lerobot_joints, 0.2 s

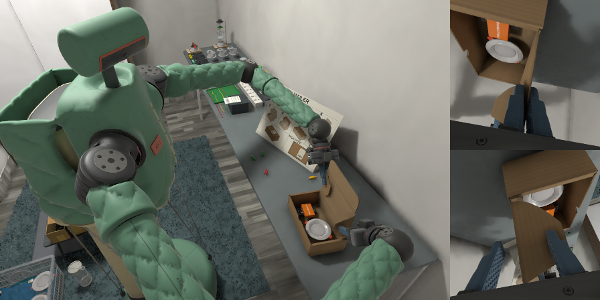R joints 62 50 -69 94 114 -69 -66, 793 -193 159, -13 71 -69, -99 -15 4, 56. L joints 73 44 -88 105 99 -42 -31, 765 21 156, 8 -71 -70, 99 14 -4, 6. Torso joints 732. Base. Camera 424 -737 989, -5 76 -65, 100 2 -5
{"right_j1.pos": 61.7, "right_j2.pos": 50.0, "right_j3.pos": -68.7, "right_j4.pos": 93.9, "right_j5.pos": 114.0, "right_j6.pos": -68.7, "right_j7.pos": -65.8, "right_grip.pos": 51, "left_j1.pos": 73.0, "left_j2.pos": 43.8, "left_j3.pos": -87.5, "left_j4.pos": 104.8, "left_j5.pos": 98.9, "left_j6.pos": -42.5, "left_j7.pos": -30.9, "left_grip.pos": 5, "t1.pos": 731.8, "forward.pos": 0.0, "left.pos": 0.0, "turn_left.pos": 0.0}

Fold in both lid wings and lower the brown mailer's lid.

{"right_j1.pos": 61.5, "right_j2.pos": 48.9, "right_j3.pos": -68.9, "right_j4.pos": 95.0, "right_j5.pos": 112.8, "right_j6.pos": -67.7, "right_j7.pos": -63.8, "right_grip.pos": 51, "left_j1.pos": 73.0, "left_j2.pos": 43.8, "left_j3.pos": -87.7, "left_j4.pos": 104.9, "left_j5.pos": 98.5, "left_j6.pos": -42.2, "left_j7.pos": -30.0, "left_grip.pos": 0, "t1.pos": 731.6, "forward.pos": 0.0, "left.pos": -0.1, "turn_left.pos": 0.0}
